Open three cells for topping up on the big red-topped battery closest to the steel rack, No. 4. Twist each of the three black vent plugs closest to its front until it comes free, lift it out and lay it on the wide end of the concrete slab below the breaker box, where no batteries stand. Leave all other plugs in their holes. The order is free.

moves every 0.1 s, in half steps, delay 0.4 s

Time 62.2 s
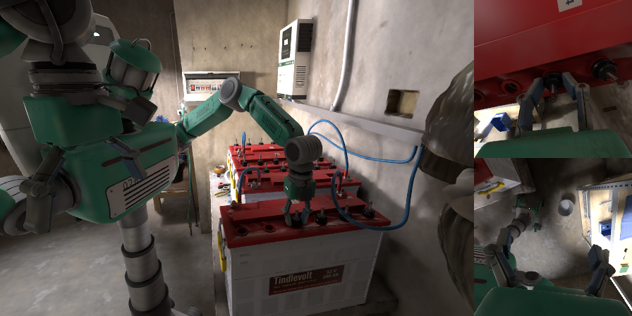C520 R451538312500600500463500407116e376508280 L540598383500600500594500534033e494512448

L497496502500388500500
L497496502500386500500e482504473
L497496502500386500500e489506481
L497496502500388500500e499508491
L497496502500386500500e505508497
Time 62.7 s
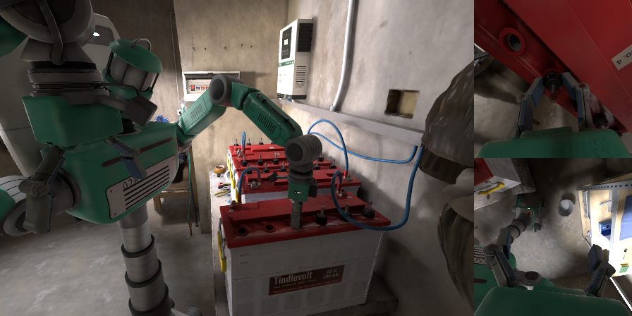C520 R451538312500600500463500407116e376507280 L540598383500600500518500598033e487509441

L497496502500386500500e506508498
L497496502500386500500e502506496
L498488504500412500500e502504499
L499474503499456498500e499498503
L499454503
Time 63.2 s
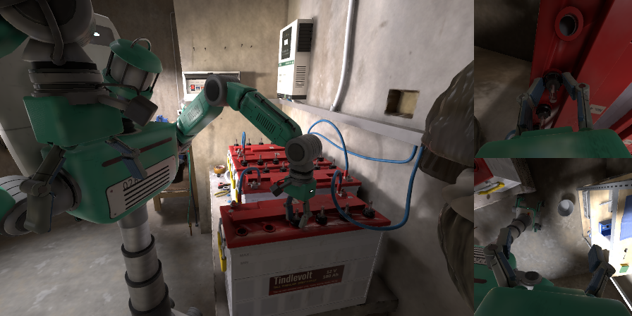C520 R451538312500600500463500407116e376507280 L540598383500600500424499565033e485509439

L498436504
L498418504498506501500
L498404504499518503500
L493396507501528502500
L485394513500532500500
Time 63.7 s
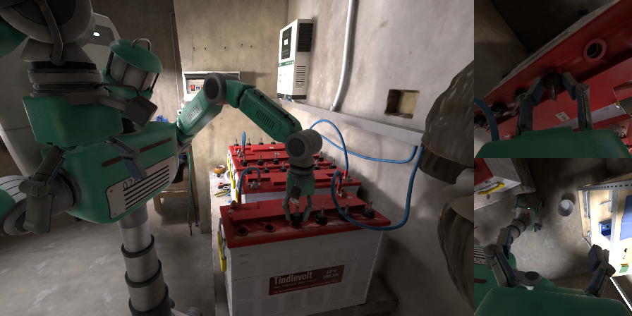C520 R451538312500600500463500407116e376508280 L540593383500600500402500520033e484507440

L470400520500534500500
L454408529500534500500e476460536
L440420536500534500500
L428432544500532500500
L427448542501528502500
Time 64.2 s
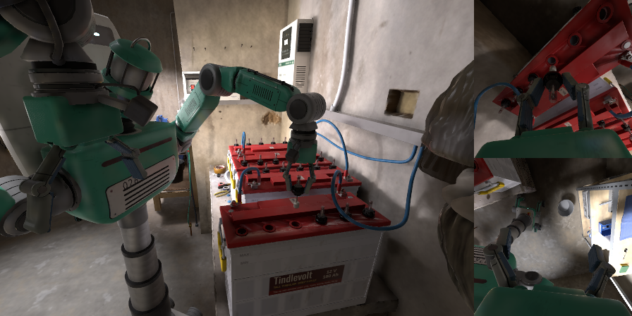C520 R451538312500600500463500407116e376507280 L538566384500600500408500540033e478497447

L435462537501524502500
L457478526501518502500
L481490515
L496498505
hold
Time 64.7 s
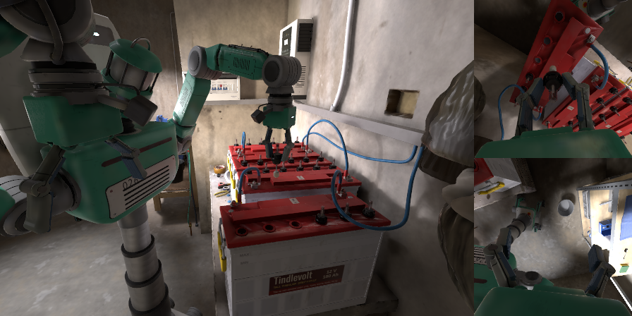C520 R451538312500600500463500407116e376507280 L523549392500600500422501563033e468486458

hold
hold
hold
B498506506
B495517518
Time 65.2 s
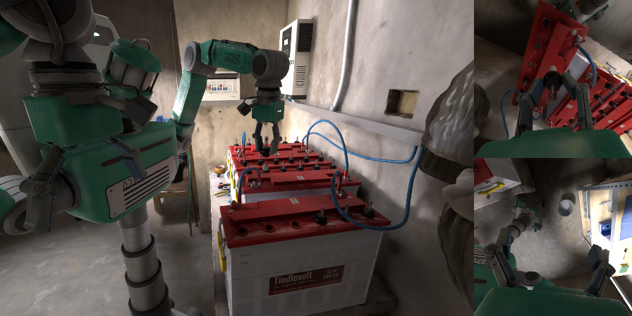C520 R451538312500600500463500407116e376508280 L518547395499600500427499569033e465483462

B491529531
B488540542
B485549551
B482557559
B480560564
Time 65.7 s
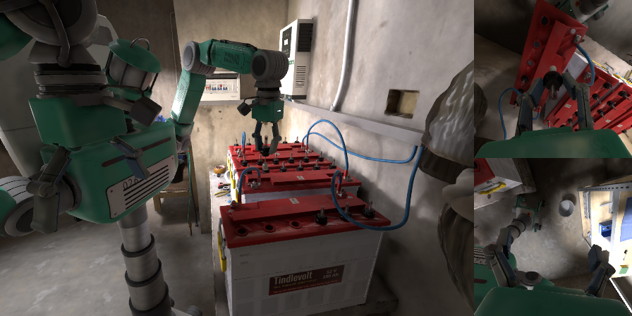C520 R454539316500600501466501406116e384507286 L518547401500600501425499566033e463483472

B479561567
B479560567
B479559566
B481554561
B483547553
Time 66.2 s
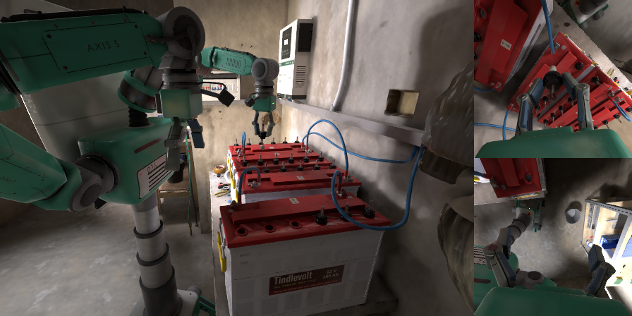C520 R476537364500600499486499401116e414506319 L521547460499600499413500549033e451482518

B487539543
B491530532
B495518519
hold
hold
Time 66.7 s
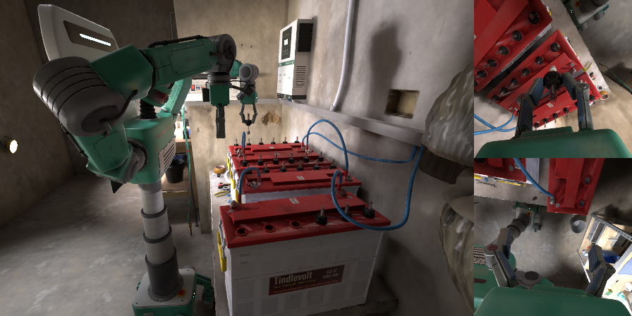C520 R486537412500600499509499400116e435508351 L509547516500600499404500529033e430483553

hold
hold
hold
hold
hold
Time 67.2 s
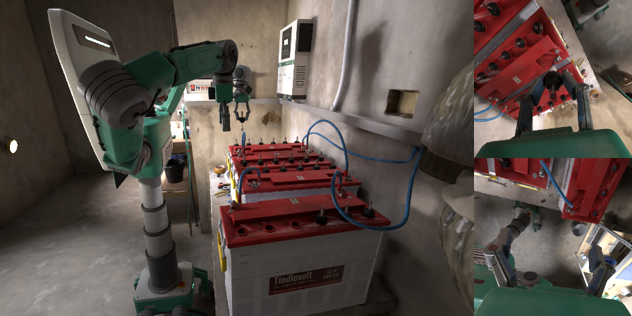C520 R487538422500600500513500401116e437509356 L505547527499600500403500524033e427483557

hold
hold
hold
R496498498 L485498525500504500500 B500500500
L472500555502510499500
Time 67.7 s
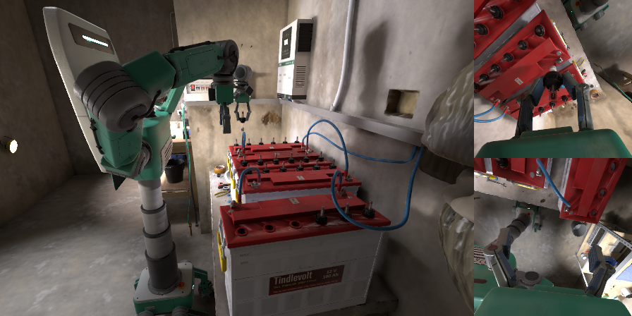C520 R487538422500600500513500401116e438507358 L505547527500600500403500524033e426483559

R496496505 L459500586499516498500
L451502603500520500500
L450504609500524500500e460492583
L452508607500526500500e461498585
L452514607501526502500e461504582
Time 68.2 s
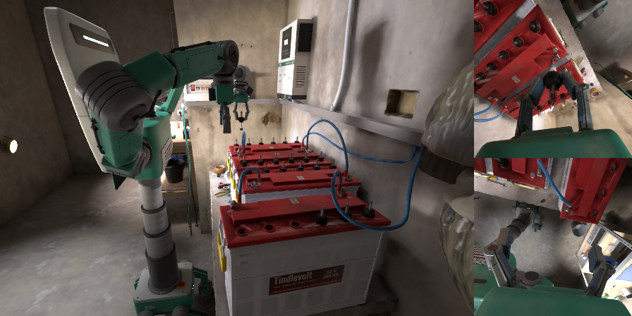C520 R487538421500600500513500401116e438507358 L502547534500600500404500529033e421480567

L451518603501528502500e462508579
L452524600503530501500e462514579
L455528601502530499500e463520581
L456536600500532500500e463526581
L455542598501532502500e467538587
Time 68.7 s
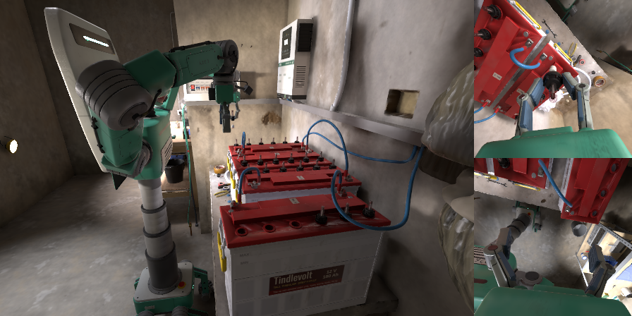C520 R487538422500600500513500401116e438508358 L489550562500600499413500550033e408479590

L457550597501532502500e470558605
L459554593501534502500e473578617
L461560592499534503500e476586611
L463564588498534504500e476588593
L462568583496536508500e479586577
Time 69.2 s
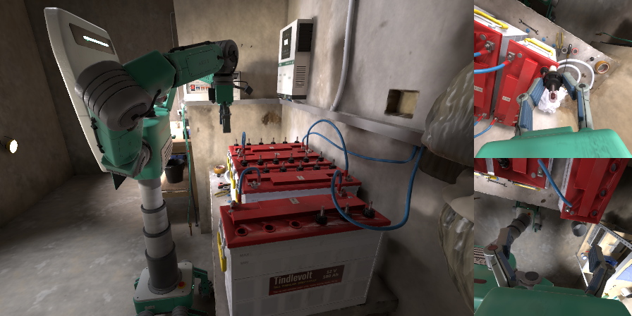C520 R487538422500600500513500401116e438508357 L478560588500600500431500573033e397489615

L463570581498536511500e484580562
L463572578497534514500e490570550
L466576574497534514500e495562539
L469582569497534514500e501554531
L470586563498534516500e510548522
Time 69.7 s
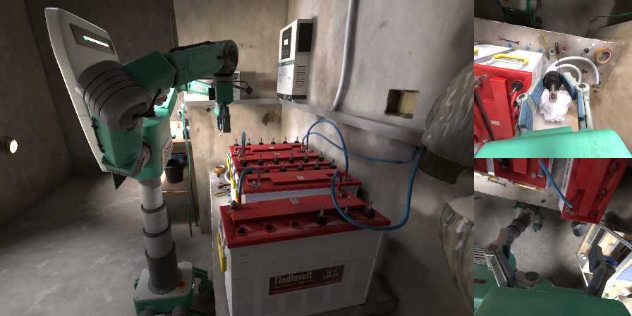C520 R487538422500600500513500401116e438508357 L468578611496600497458501591033e390512639

L473590557500534517500e521542517
L476596550501532516500e531536513
L480598542501532516500e539528507
L483602536503530515500e552522501
L487604528503530515500e564524498
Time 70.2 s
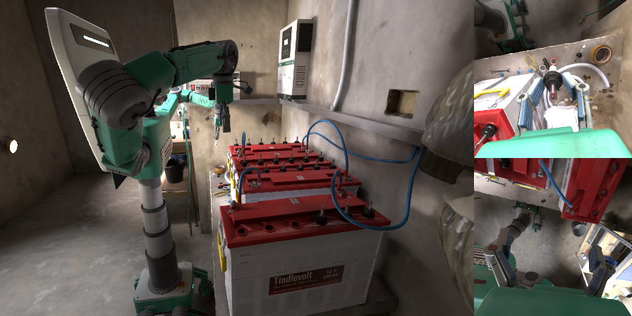C520 R487538423500600500513500401116e438508357 L460600630482598497489501599033e390527647

L492606520505528514500e573526494
L493608514505526514500e581530488
L494608509503526512500e585534483
L497608507504524509500e586542481
L498606504504520509507e582552478
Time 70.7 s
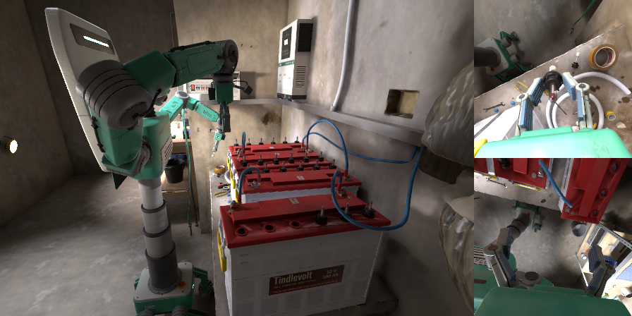C520 R487537423500600500513500401116e438508357 L456629640466594505517501598033e404534648

L496598505504514507500e572556478
L496588505503508505500e559556480
L498572504e540548485
L498558501e528540488
L499540498e520532491
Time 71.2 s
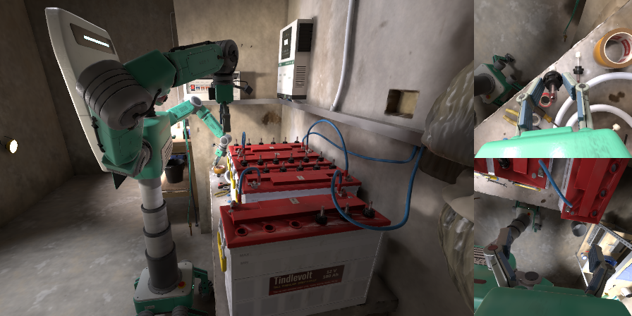C520 R487538423500600500513500401116e438508357 L455659643457589516538501593033e426546643

L499526498e514522493
L507516496e518520490
L516514492e520516487
L519516489e522520485
L518520490
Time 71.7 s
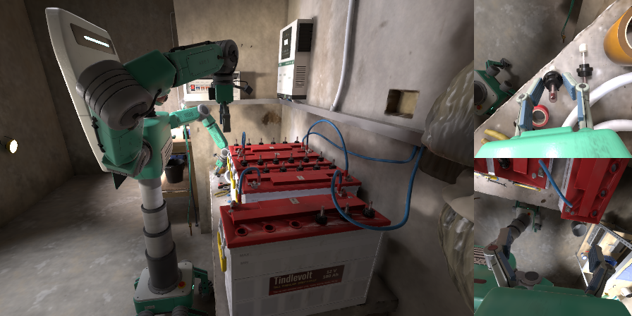C520 R487538423500600500513500401116e438508357 L455675644456588518540500592034e433556640

L514524493
L511528495
L508526497
L505520497
L502510499
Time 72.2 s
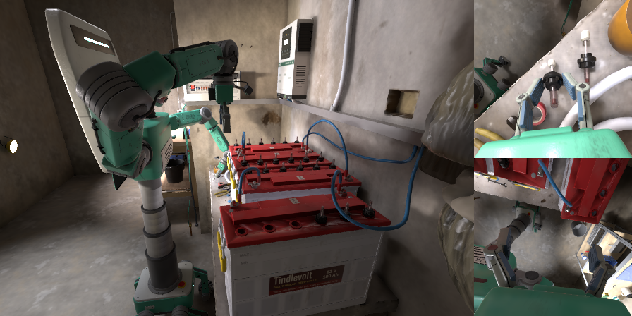C520 R487538422500600500513500401116e438508358 L460680642456588518539500592034e439561636

hold
hold
hold
hold
L501496497
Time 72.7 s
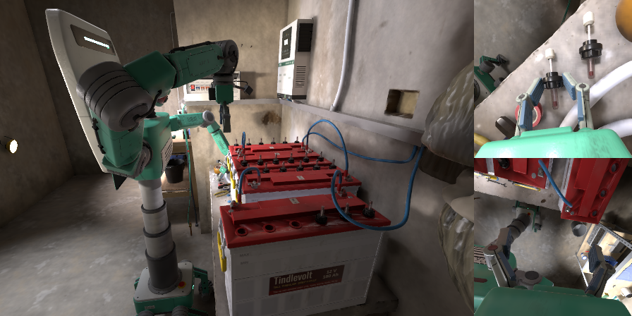C520 R487538422500600500513500401116e438508358 L462686641456588518539500592034e441565634

hold
hold
L499496498
hold
hold
L499496498500502500510
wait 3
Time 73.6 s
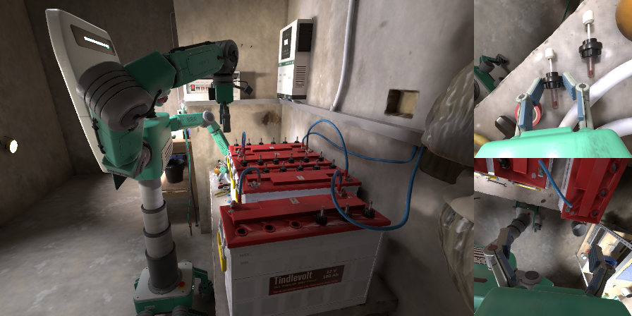C520 R487538422500600500513500401116e438508358 L462686641457588518540500592034e441565634

hold
hold
L497484499
L497464499
L497434499502500499500e481458515
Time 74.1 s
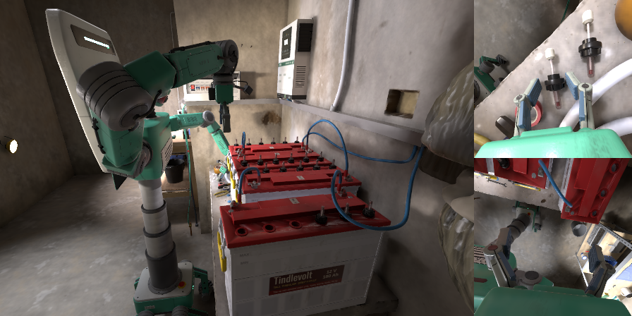C520 R487538422500600500513500401116e438508358 L462686641457588519540500591044e442565634

L499408498e470442520
L499392498500500500540e463432520
L496390498500500500540e461434517
L497388499500500500540e458434514
L497388499499498503540e461442510
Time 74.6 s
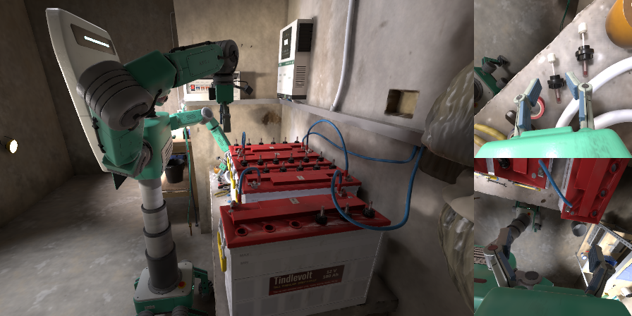C520 R487537423500600500513500401116e438507357 L463674641458588519541499591044e437556637

L497396499499498503540e463448506
L496414498501500502536e471460503
L497442499e484476501
L497472499
hold
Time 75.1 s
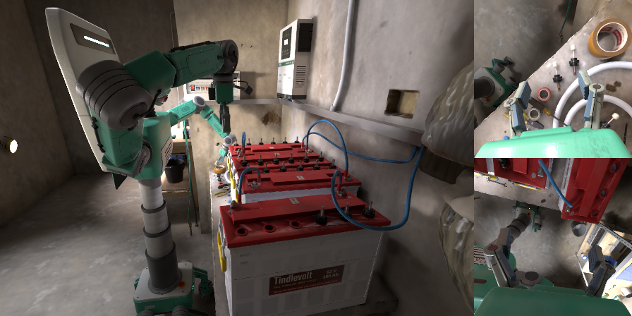C520 R487538422500600500513500401116e438508357 L462646641458589519540500592084e424539641

L499496498
L499496498
hold
hold
hold
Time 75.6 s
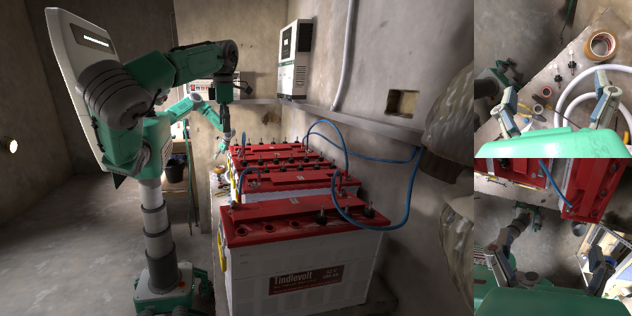C520 R487538422500600500513500401116e438508357 L462639641457588519540500591116e421535642

hold
hold
hold
hold
hold
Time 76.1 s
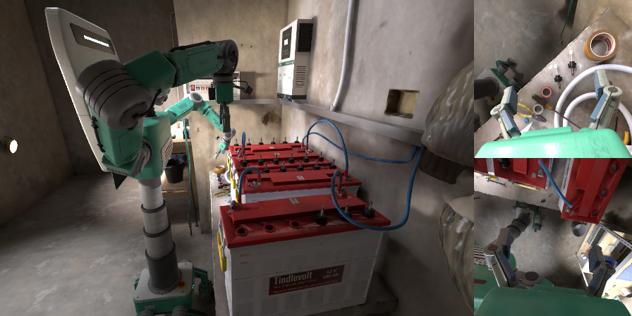C520 R487538422500600500513500401116e438508357 L462639641457588519540500591116e422535642

hold
hold
hold
hold
hold
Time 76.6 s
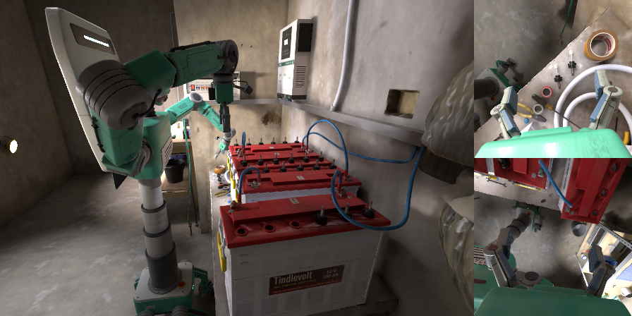C520 R487538422500600500513500401116e438508357 L462639641457588519540500591116e422535642

done
